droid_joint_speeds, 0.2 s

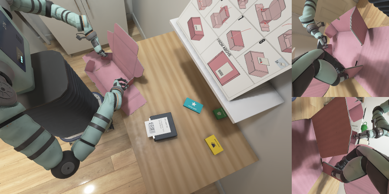R joints 20 52 -35 112 85 -40 -83, 456 -149 795, 71 21 -67, -28 96 0, 0, tips 15 29 104, 18 38 104, 3 44 102. L joints 26 44 -40 122 67 -65 -21, 399 90 799, 39 -3 -92, -1 100 -4, 0, tips 13 -30 104, 17 -40 104, 4 -44 104. Torso joints 229. Base. Camera 418 -537 1506, 15 36 -92, 93 -36 1

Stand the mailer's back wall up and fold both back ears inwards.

[-0.12, -0.14, 0.08, 0.14, -0.73, -0.01, 0.72, 1.00, 0.000, 0.000, 0.000, 0.000, 0.000, 0.000, 0.000, 0.000, 0.000, 0.32, 0.13, -0.06, -0.38, 0.67, 0.17, -0.69, 1.00, 0.000, -0.003, 0.000, 0.000, 0.000, 0.000, -0.001, -0.005, 0.000, 0.000, 0.000, 0.000, 0.00]
